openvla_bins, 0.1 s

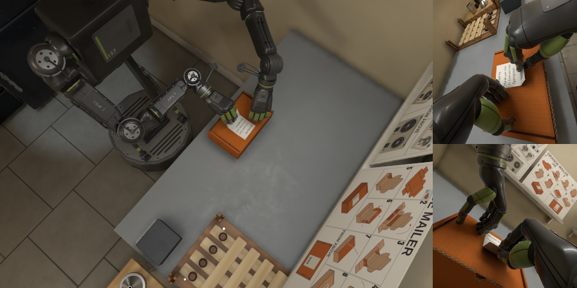R 65 -107 1172, 40 59 71, 70 31 -65, 0, tips 14 39 124, 21 50 126, 4 51 126, -12 47 122, -28 49 109. L 150 -141 1202, -5 19 98, 17 -97 20, 41, tips 15 -19 125, 21 -75 125, 4 -74 125, -12 -75 122, -27 -78 109. Base. Camera 1982, 3 -32 -95

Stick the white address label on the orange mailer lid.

128 128 129 128 128 128 0 128 128 128 128 128 128 128 128 128 128 128 128 128 128 128 128 128 128 128 128 128 130 128 128 128 128 128 128 128 127 128 128 128 128 128 128 128 128 128 128
